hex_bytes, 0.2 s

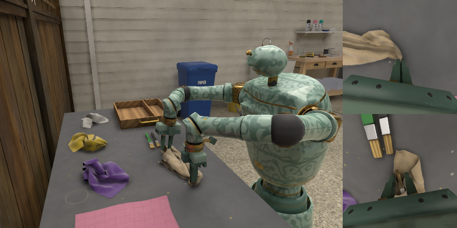R -27 532 1034, -12 99 -5, 91 14 39, 24. L 80 522 767, 0 100 0, 32 0 -95, 2. Base. Camera 563, 0 33 94, 100 0 0

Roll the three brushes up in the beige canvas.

7FE7F8801800800800C7D800800800800800800F8E800800800
